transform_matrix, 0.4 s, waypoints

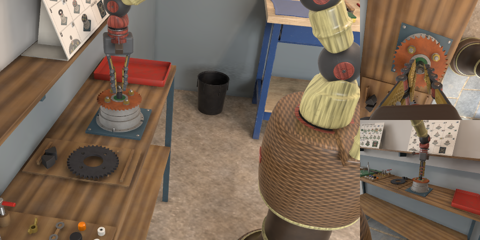R 690 -15 147, 1 0 -100, -95 -33 0, 18. Base. Camera 373 1166 800, 7 -84 -54, -99 -12 6
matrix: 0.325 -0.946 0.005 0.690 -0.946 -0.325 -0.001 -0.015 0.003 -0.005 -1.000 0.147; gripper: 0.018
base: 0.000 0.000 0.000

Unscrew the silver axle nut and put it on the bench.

matrix: 0.944 -0.329 0.004 0.690 -0.329 -0.944 -0.006 -0.014 0.006 0.005 -1.000 0.147; gripper: 0.012
base: -0.001 -0.001 -0.001
